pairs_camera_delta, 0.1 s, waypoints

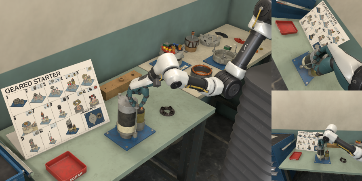R 7 53 1547, -5 83 56, -96 -18 19, 14, tips 15 33 124, 24 62 125, 7 61 125, -10 41 66, -21 39 59. Base. Camera 1107, 5 -83 -56

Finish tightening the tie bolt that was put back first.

rotation rx=+0.3 ry=-5.9 rz=-4.0 grip=+1 thumb thumb_x=+0 thumb_y=-1 thumb_z=+0 index index_x=+0 index_y=+1 index_z=+0 middle middle_x=+0 middle_y=+1 middle_z=+0 ring ring_x=+0 ring_y=+0 ring_z=+0 little little_x=+0 little_y=+0 little_z=+0 | base forward=+0 left=+0 turn_left=+0.0
